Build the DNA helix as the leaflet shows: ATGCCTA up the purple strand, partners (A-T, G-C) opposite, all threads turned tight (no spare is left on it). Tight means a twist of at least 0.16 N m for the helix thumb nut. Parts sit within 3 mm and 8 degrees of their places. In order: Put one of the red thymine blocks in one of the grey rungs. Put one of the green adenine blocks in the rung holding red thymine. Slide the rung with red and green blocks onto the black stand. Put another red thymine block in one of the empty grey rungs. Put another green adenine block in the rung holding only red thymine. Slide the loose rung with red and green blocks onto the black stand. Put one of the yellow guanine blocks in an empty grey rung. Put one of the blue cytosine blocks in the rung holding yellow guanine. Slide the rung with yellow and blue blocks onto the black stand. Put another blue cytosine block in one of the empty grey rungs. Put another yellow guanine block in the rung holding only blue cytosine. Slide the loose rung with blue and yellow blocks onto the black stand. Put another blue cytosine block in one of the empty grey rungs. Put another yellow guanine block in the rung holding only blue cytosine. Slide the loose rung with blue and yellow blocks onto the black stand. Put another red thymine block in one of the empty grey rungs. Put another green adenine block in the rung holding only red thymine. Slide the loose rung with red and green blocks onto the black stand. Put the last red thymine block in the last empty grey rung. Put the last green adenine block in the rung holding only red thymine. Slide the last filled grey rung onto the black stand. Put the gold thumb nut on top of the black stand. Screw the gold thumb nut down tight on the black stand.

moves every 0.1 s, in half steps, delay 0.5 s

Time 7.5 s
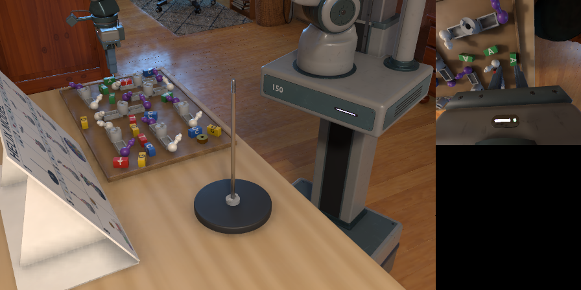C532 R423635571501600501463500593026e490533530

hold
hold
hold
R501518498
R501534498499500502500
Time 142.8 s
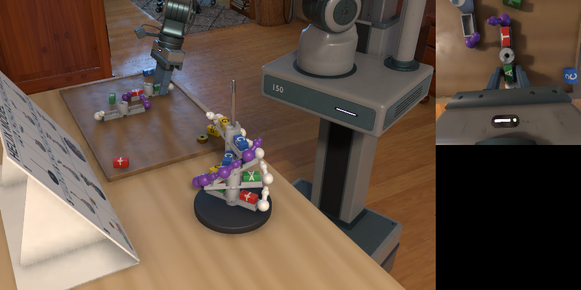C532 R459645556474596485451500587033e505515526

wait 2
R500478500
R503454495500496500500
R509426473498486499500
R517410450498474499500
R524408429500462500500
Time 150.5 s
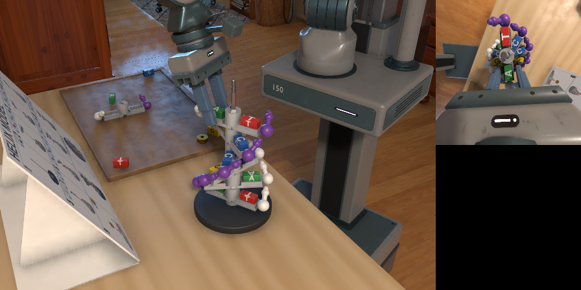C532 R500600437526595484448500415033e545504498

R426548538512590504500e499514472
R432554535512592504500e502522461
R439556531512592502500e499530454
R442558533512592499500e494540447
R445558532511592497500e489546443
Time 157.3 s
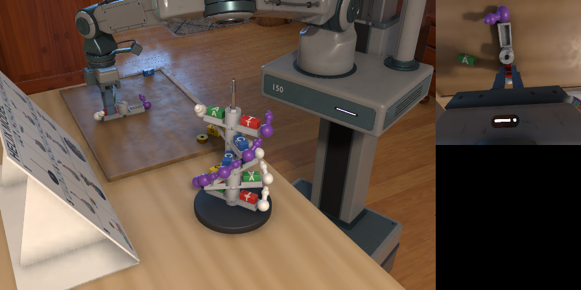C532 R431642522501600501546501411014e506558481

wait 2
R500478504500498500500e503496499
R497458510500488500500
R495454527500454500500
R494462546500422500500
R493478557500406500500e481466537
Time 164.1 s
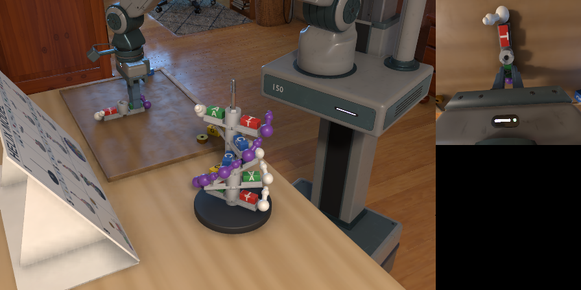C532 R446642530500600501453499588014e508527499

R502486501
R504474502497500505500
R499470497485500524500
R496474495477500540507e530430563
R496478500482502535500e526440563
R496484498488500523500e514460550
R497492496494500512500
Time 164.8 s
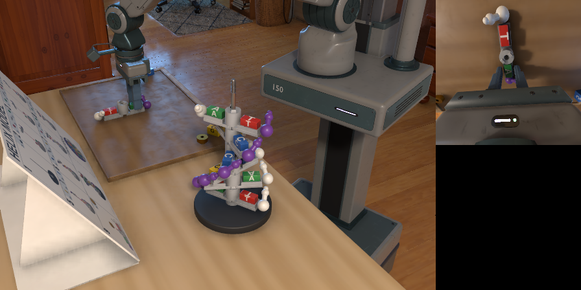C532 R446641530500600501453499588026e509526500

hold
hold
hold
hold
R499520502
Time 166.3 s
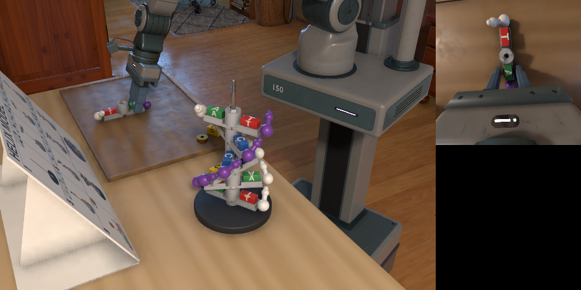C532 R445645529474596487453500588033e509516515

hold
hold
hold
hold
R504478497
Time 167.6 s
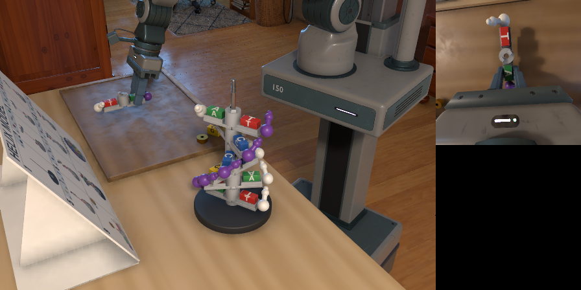C532 R447636526473595486454500589022e516511514

R561434417500512500500e606484483
R562436415500512500500e604492482
R563440413499512502500e601502480
R564442412501512503500
R564444412502512501500
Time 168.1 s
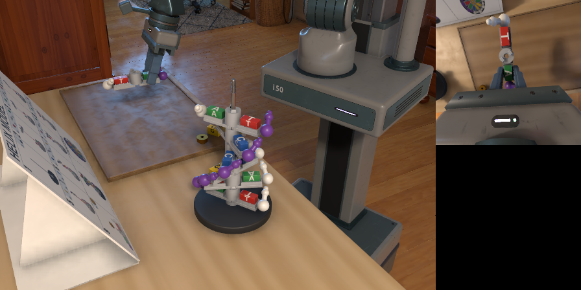C532 R461613507471595489462499593022e545499508

R565446410500512500500
R565448410500512500500
R568452409500512500500e575534469
R567454406500512500500e568538468
R567458406498510499500e558538471
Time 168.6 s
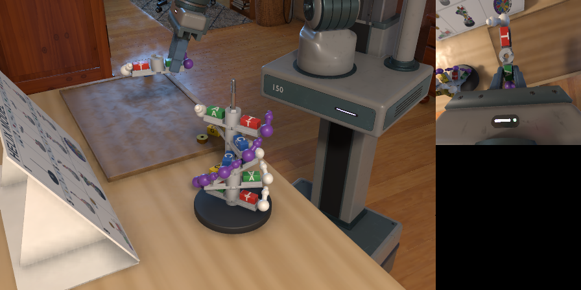C532 R477596484468594492473499596022e573498503

R569464407498510499500
R569472407500508500500
R564482412500506500500
R548494433500504500500
R531502458
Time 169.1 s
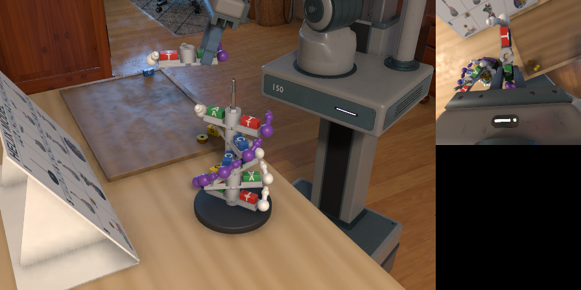C532 R495582459466594497485498599022e594506495

R513504480
R503502495
hold
hold
R500500500
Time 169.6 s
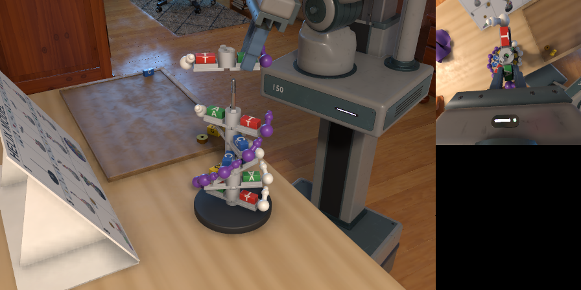C532 R512576436466594499492498600022e604515488

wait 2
R500506500499502502500
R502512501
R502516501499502502500
R499514502
R497510501
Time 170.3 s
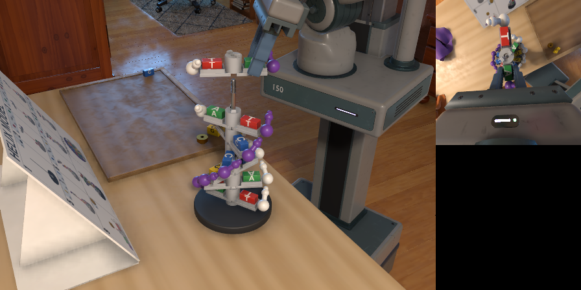C532 R514576433466594498492499600022e604516488

hold
R500500500
hold
hold
R500504500
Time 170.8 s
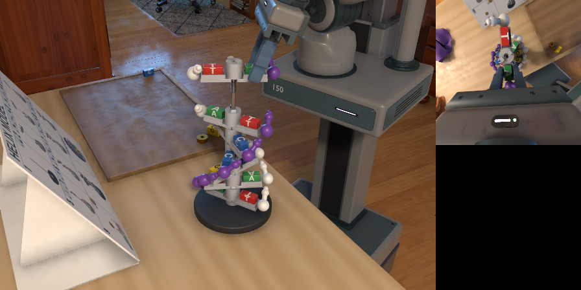C532 R514579433465594498493499600022e606517487

R500508500e505508496
R502508501
R504504500
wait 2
R502506501
R502516501
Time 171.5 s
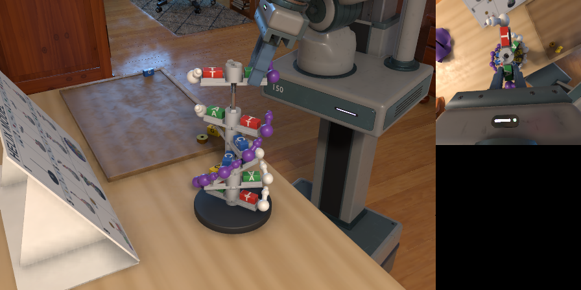C532 R514581433465594498493499600022e606518486

R501532503
R501542503
R502536501
R504526502
R502518501500500496500
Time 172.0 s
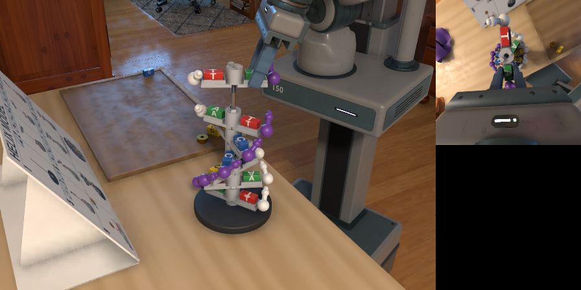C532 R514582433465594498493499600022e606519486

R502514501
R500512500
R500510500
hold
hold
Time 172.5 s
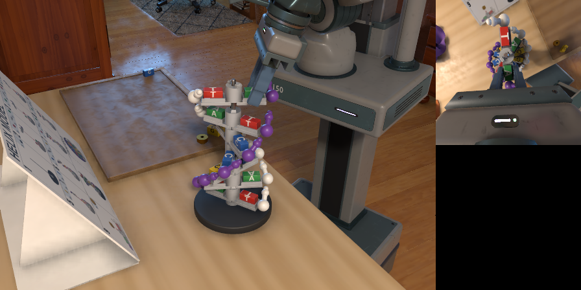C532 R514590433465594498493499600022e607521484

R499500502501500498511
hold
R500500500
hold
hold
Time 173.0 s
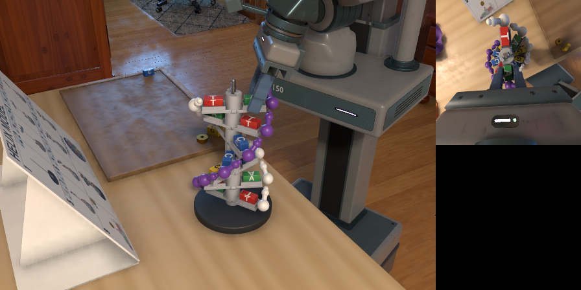C532 R514593433467594498493499600022e606521484

hold
R500478500
R500456504500498500505e502488513
R494448529500486500500e499466533
R488458553500470496500e484442557
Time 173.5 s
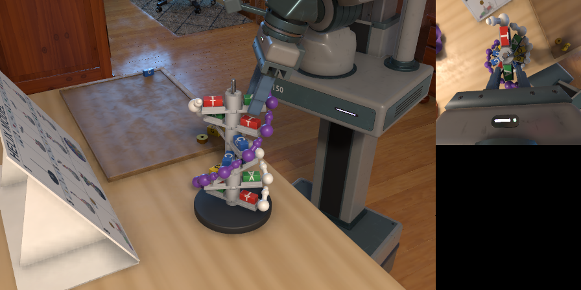C532 R514593433467595499493499600033e605521483

R476492571502446492500
R466528579503428490500
R467548577506418489500
R469552572507414490500
R471552568508412493500e397458550
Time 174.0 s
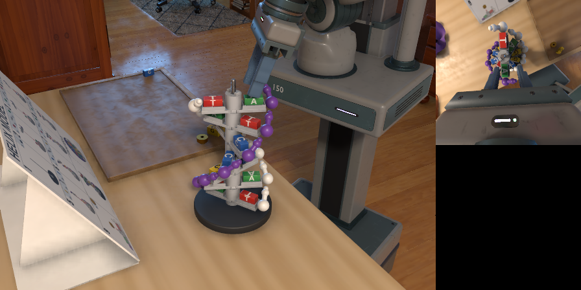C532 R513585437468595496486499599038e605517487

R470552566510410494500e412478526
R471554564512410495500e423494505
R471558564513412498500e433506490
R471560564512412499500e441512478
R469564563512410499500
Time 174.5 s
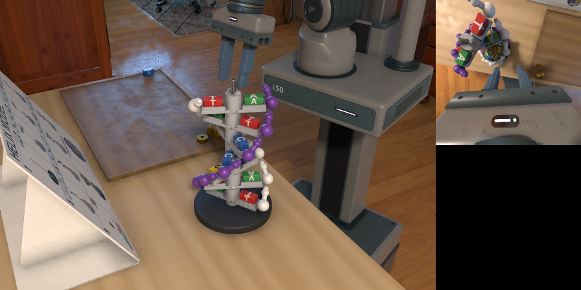C532 R506593457485598484425499566038e584497508

R469568560512412502500
R470574559511414506500
R471580555510418507500
R474582550508428506500
R481566533504452505500e453526478
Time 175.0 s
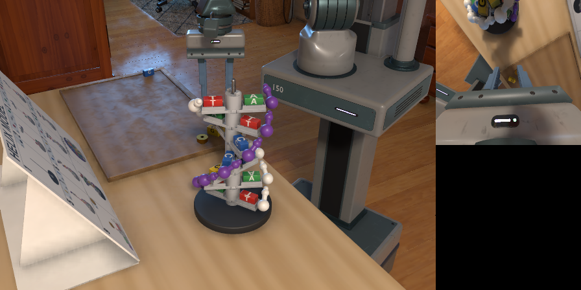C532 R498609475501599490401500489038e563495509

R491546518501478503500
R496522507501492503500
hold
hold
hold
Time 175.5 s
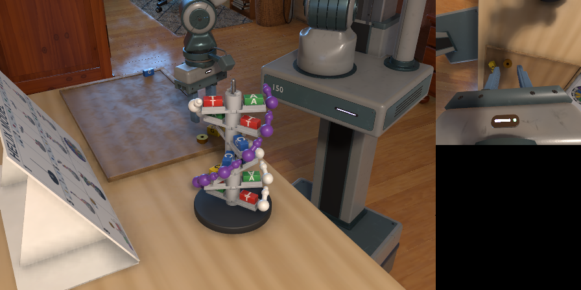C532 R491630489501600500433501426038e546502502

R500500500
hold
hold
R501520498
R503538499
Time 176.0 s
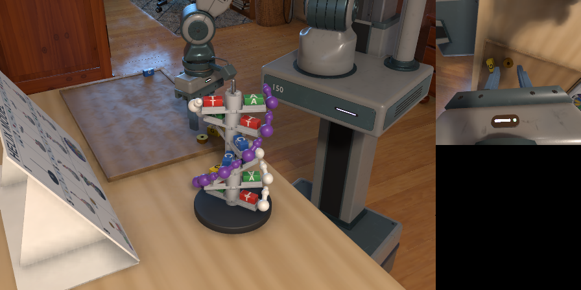C532 R490634491500600501438501422038e542504499

R503544499
R500536500
R500526500
R500514500
R500506500
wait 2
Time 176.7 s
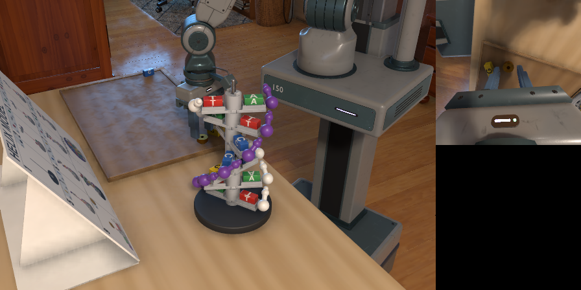C532 R490641490500600501437501422038e538507497

R500500500500500500462
hold
hold
hold
hold
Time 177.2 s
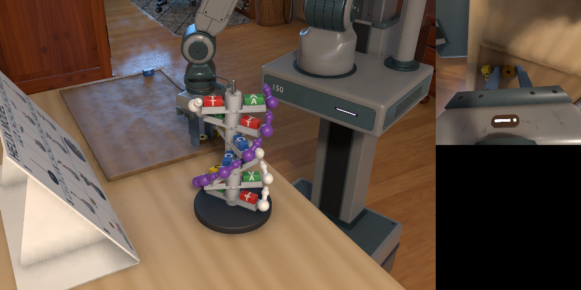C532 R490645490500600501438501422038e535510496

hold
R501478498
R503452495500496500500
R507422483500484500500e555464524
R509402471500470500500e566458534
R511394456500462500500e562458541
R515396449501456498500e551464545
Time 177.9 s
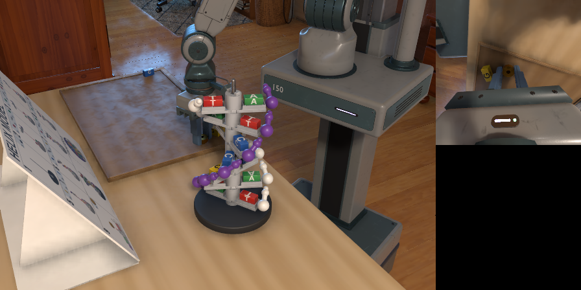C532 R490645490500600501438501422026e535510496

R516400443501452498500e541470542
R518402439500452500500
R519406433500450500500
R521410430500450500500
R522414423500450500500
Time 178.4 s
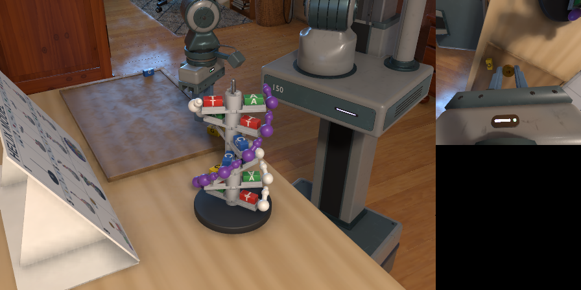C532 R492624484500600500454500411026e549500504

R523418422500450500500
R525424418501452498500
R526430412501456498500
R528444407500460500500e503518459
R527458408498464499500e504522453
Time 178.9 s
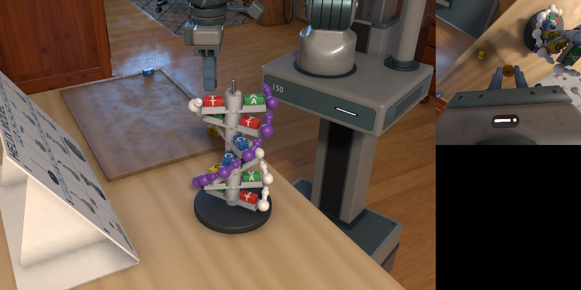C532 R497598467500600501497501400026e557494513

R522482428498478499500
R513500453498490499500
R506506476
hold
hold
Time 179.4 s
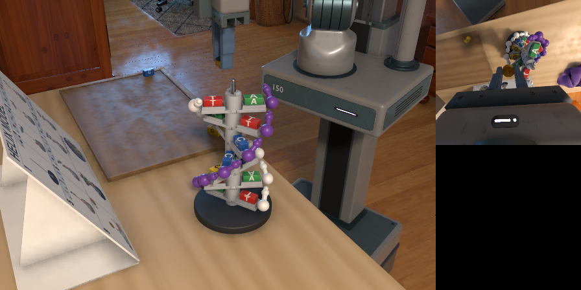C532 R503578444500600501539501408026e559496508

hold
hold
hold
R496498500496500507500
R494500499493500514500
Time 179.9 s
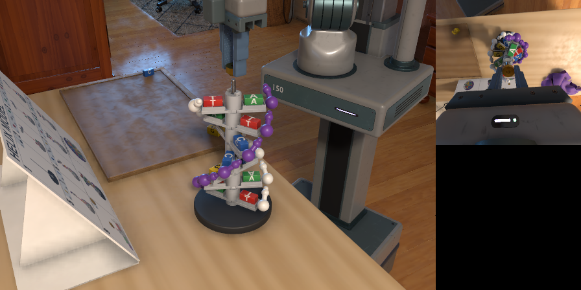C532 R507576432500600501549500413026e558499501

R497502501494500512500
R497506501
R497510501
R500512500
hold
